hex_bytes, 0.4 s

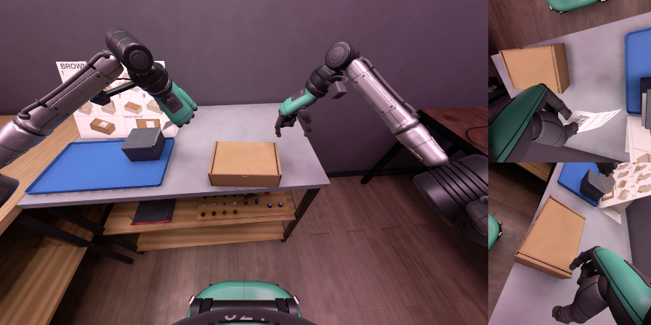R 154 330 412, 20 98 -4, -96 21 21, 46, tips 15 5 124, 15 89 126, 6 43 74, -10 40 66, -21 39 59. L -200 282 439, -25 58 77, -57 -73 37, 0, tips 16 -40 124, 17 -51 125, 6 -45 64, -10 -42 57, -22 -41 52. Base. Head 0 41. Camera 1285, 0 75 66, 100 0 0

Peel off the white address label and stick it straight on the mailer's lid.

80080080080080080083C80080080080080080080080080080080080080080080062F5FA69394C55DA2BFFF80281180A8008008008007FA80E800800800800800800800800800800800
